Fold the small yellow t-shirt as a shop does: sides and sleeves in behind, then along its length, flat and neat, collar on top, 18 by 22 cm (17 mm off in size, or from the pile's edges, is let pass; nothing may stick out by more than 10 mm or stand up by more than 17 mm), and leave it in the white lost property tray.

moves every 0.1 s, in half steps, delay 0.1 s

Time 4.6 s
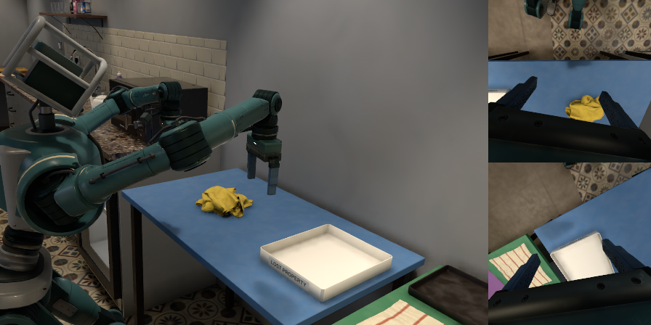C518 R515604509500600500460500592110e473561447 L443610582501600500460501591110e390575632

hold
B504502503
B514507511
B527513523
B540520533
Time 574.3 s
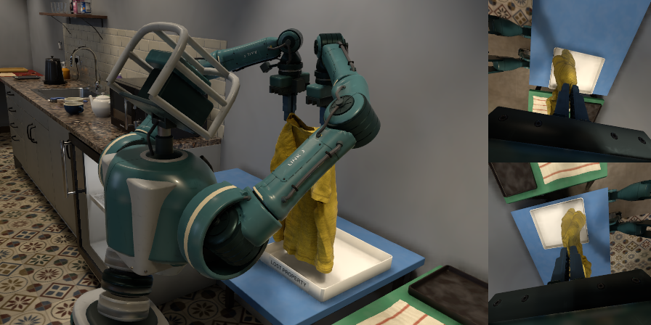C518 R556568516508599506422510439004e552544444 L534566545508599506580490559004e462541558

hold
hold
hold
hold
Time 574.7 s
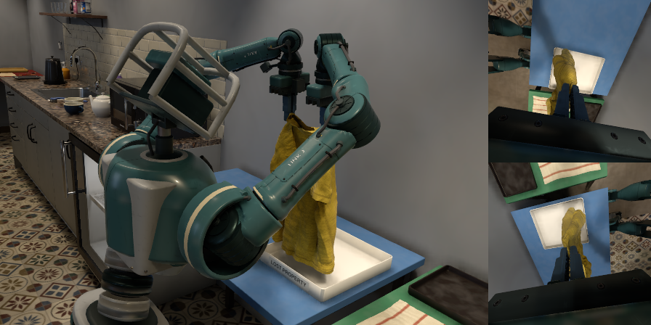C518 R556568516508599506422510439004e552544444 L534566545508599506580490559004e462541559

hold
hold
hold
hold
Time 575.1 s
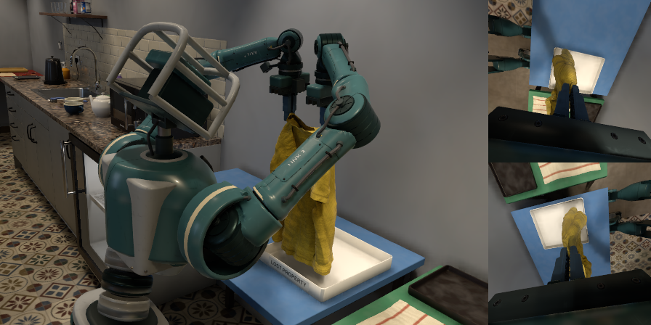C518 R556568516508599506422510439004e552544444 L534566545508599506580490559004e462541559

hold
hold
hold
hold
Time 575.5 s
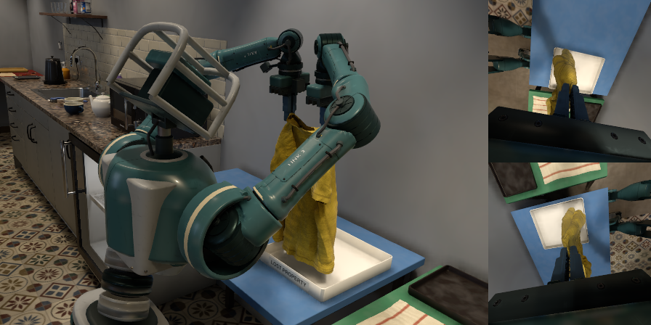C518 R556568516508599506422510439004e552544444 L534566545508599506580490559004e462541559

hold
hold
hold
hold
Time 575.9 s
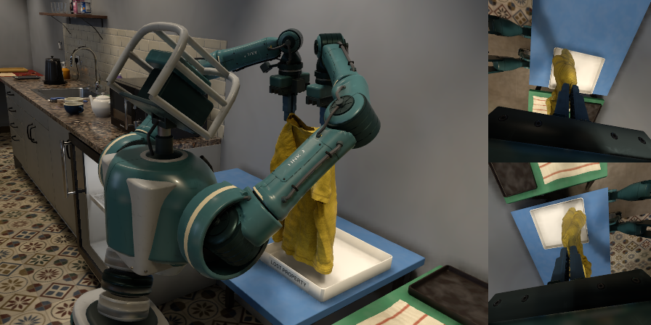C518 R556568516508599506422510439004e552544444 L534566545508599506580490559004e462541559

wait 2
R499496499 L499498499
R494494497499500501500 L494494497499500501500e494490491
R489488491 L489488491e490484487
R483484488497500503500 L486484489497500503500e490484487
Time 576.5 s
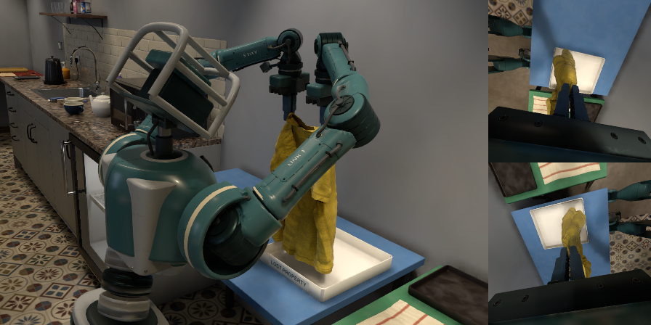C518 R556568516508600506422510439004e551543444 L534566545508600506580490559004e462540558

R480482486497500506500e489484491 L482482484497500506500
R478484483496500507500e483480488 L478482483497500506500e487484487
R472486477496500507500e486484486 L471486478496500507500e480482486
R465490473494500506500e493492484 L464490474493500507500
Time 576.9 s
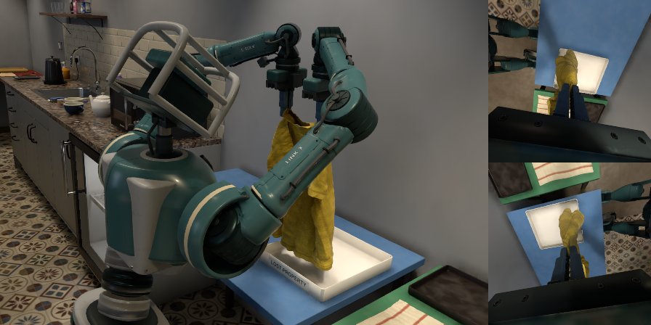C518 R552564513505600504421506439004e549540442 L530562542505600504580494559004e460537555

R462494470493500507500e497494483 L461492471493500507500
R461496468493498510500e499496484 L461494471494500508500
R457496467491500511500e499496482 L458496466493500510500
R454498464491500511500 L455496463491500511500
